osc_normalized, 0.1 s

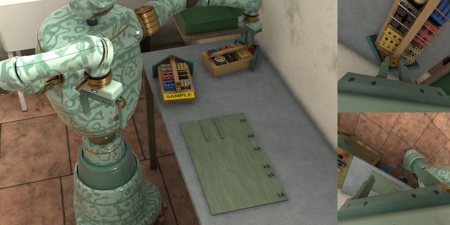R 440 -261 456, -1 0 -100, -96 -26 1, 110. L 201 758 104, 0 0 -100, -100 10 0, 24. Base. Camera 1196 -760 1262, -53 52 -67, 71 70 -2

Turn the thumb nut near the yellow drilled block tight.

[0.000, 0.000, 0.000, 0.000, 0.000, 0.000, -1.00, 0.001, 0.000, 0.000, 0.003, 0.013, 0.301, 0.37, 0.000, 0.000, 0.000]
